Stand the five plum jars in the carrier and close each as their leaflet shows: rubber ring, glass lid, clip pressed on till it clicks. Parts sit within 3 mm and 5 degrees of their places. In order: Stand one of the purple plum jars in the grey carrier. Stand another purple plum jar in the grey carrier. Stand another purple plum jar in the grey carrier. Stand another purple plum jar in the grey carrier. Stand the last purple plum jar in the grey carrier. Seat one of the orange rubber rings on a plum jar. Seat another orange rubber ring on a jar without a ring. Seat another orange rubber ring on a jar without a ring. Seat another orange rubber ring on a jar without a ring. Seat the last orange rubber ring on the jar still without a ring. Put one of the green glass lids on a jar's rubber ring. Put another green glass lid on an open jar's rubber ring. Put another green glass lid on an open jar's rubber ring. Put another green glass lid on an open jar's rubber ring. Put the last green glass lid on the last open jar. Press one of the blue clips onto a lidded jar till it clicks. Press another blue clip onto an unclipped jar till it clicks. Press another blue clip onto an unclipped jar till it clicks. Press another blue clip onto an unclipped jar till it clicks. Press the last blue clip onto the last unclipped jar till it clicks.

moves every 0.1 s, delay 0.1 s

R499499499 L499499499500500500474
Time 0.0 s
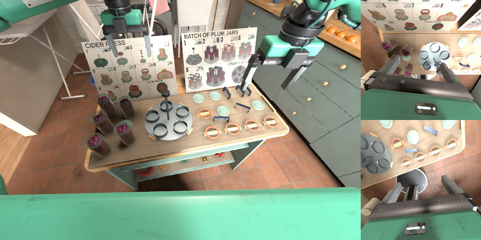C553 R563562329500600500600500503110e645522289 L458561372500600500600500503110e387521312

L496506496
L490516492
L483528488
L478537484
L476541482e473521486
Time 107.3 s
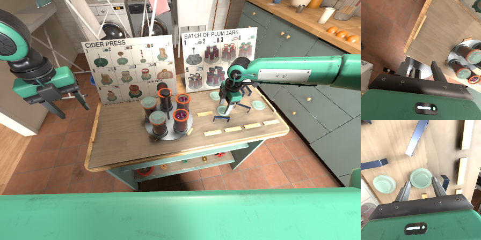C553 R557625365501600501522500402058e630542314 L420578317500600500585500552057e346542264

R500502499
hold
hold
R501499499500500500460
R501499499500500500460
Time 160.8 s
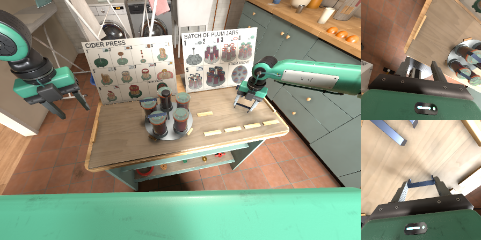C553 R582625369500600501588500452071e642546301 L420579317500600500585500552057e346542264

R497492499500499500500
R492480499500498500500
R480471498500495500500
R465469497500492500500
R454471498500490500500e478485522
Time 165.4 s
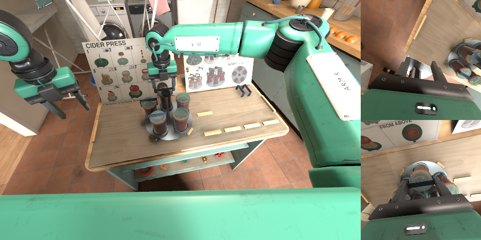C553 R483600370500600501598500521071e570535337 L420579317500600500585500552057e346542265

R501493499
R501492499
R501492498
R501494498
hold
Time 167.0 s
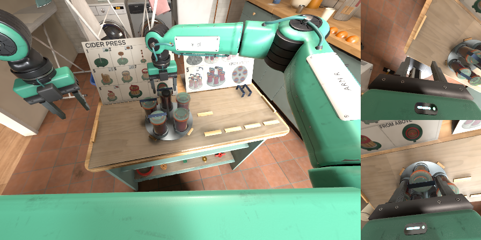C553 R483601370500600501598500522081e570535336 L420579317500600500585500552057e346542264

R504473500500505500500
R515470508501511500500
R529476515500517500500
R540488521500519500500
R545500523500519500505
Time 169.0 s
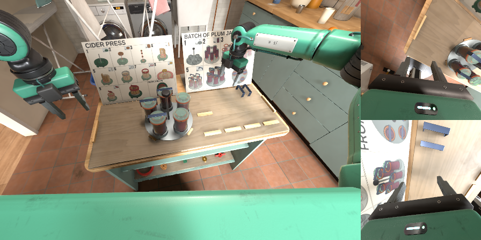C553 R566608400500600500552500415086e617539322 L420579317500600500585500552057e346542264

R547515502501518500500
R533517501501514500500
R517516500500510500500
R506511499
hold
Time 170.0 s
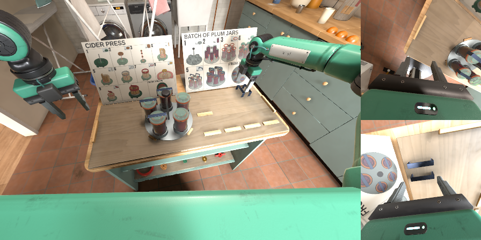C553 R586618402500600501524500403086e625544318 L420579317500600500585500552057e346542264

R504510495500503500500e500501500
R504512496
R501510498501501500500
R500508499
R500506499
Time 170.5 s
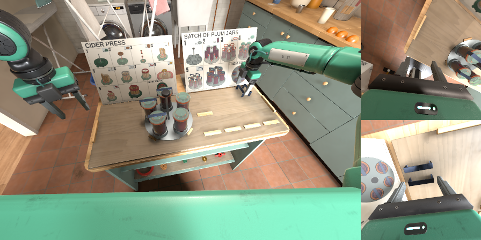C553 R587623401500600501521501402086e625545317 L420579317500600500585500552057e346542264

R500504499
R500502499
hold
hold
R500499499500500500460
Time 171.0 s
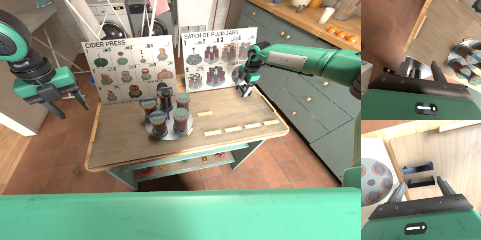C553 R587625401500600501521501402086e625546318 L420579317500600500585500552057e346542264

R500499499500500500460
R500499499500500500463
hold
R498493497500499500500
R495482495500497500500
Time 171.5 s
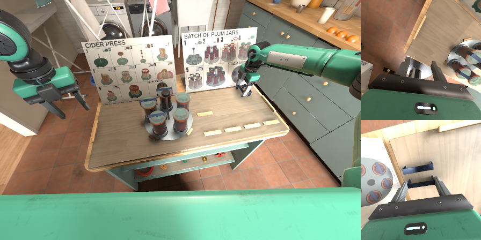C553 R587625400500600501521501402071e625546318 L420579317500600500585500552057e346542264

R487475490500493500500
R477474483500487500500
R469477478500483500500
R466481476499482500500
R465484475499482500500
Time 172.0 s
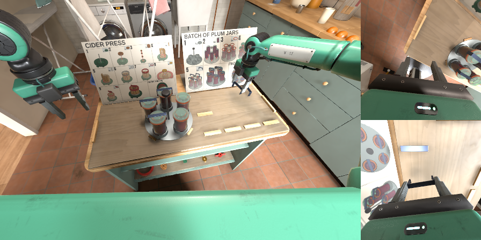C553 R576613393501600501541501409071e627541316 L420579317500600500585500552057e346542264

R464484476500482500500
R465484475500482500500e493488503
R465484475499482500500
R465483475499482500500
R465484475500482500500
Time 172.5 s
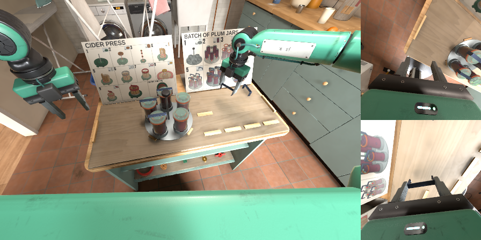C553 R557605380501600501569500427071e625535316 L420579317500600500585500552057e346542264

R465484476500482500500
R464484475499482500500
R465485475499482500500
R465484476500482501500e484490508
R465484476500482501500e482489508
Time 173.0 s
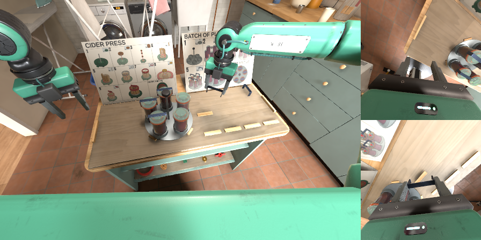C553 R538597367501600501589500455071e619531319 L420579317500600500585500552057e346542264

R465484475500482500500e480490509
R465485475500482500500e478492510
R465484475500482500500
R466484475500483500500
R466484475499482500500
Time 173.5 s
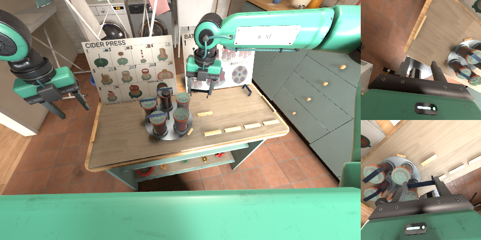C553 R519589354501600501599499487071e608525324 L420579317500600500585500552057e346542264

R465489476499482500500
R465498476500482500500e472496510
R472506480500485500500
R483510486500489501500
R492512493500493501500
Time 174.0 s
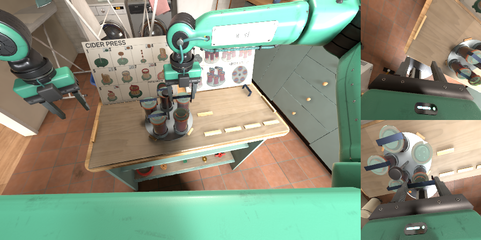C553 R502587343501600501599499517071e594522329 L420579317500600500585500552057e346542264

R499510497
R501506499
R501503499
hold
R501500499
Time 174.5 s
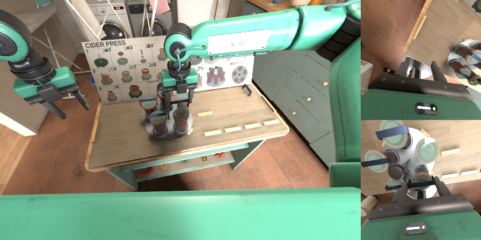C553 R501591342500600501598499521071e592525330 L420579317500600500585500552057e346542264

hold
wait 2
R502507498
R503515497
R502517497
R501514497
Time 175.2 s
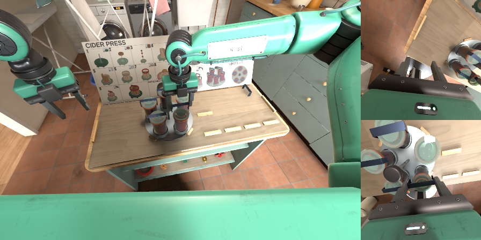C553 R501596341501600501598499521071e593527330 L420579317500600500585500552057e346542264

R502509494
R503504491
R503500490
R503500490
R502501494
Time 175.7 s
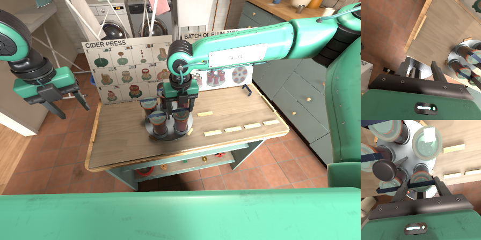C553 R502599338500600501598499521071e593529331 L420579317500600500585500552057e346542264

R501503497
R501507498
R501510498e499502501
R501511498
R501511498
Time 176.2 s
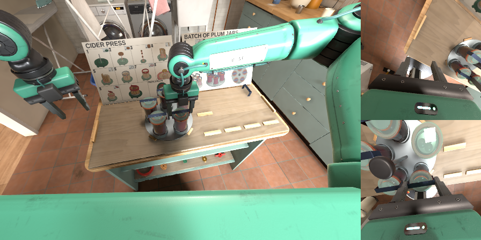C553 R502600337500600501598500521071e593529331 L420579317500600500585500552057e346542265

R502509498
R502506498499500500500
R501499498
R501493498
R501491498
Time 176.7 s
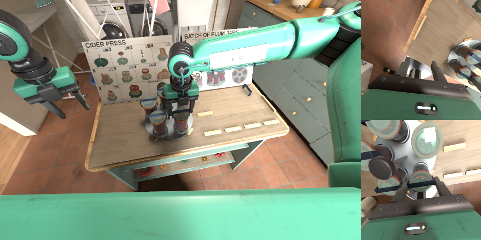C553 R502600337500600501598500521071e594528331 L420579317500600500585500552057e346542264

hold
hold
R501497498
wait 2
R501502498
R501506499
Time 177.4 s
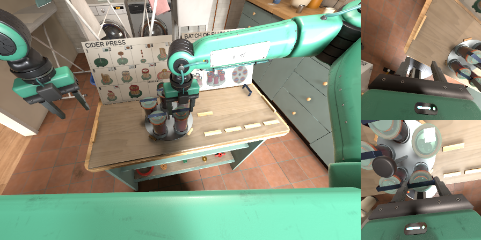C553 R502598337500600501598500521071e594527330 L420578317500600500585500552057e346542264

R501505499
R501501499499500500510
hold
hold
hold
